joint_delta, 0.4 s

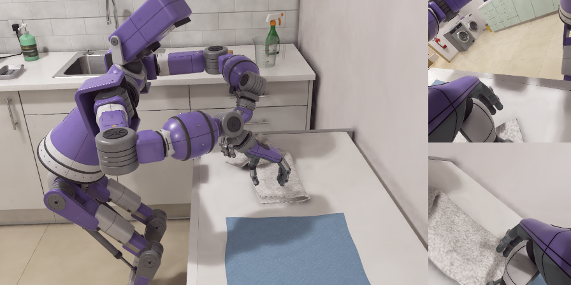R joints 134 83 -100 115 70 -54 33, 524 -346 61, 6 0 -100, 99 9 6, 52, tips 15 14 125, 21 80 125, 4 80 125, -12 80 122. L joints 126 8 -93 81 -56 70 119, 435 -127 51, 2 4 -100, 62 79 4, 52, tips 15 -13 124, 21 -80 125, 4 -80 125, -13 -80 121. Torso joints 337. Camera 376 -1399 712, 0 89 -45, 100 -2 -3

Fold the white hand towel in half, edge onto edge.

R452498482512451540534500t500500500i500500500m500500500r500500500 L469494485490483488467499t500500500i500500500m500500499r500501500
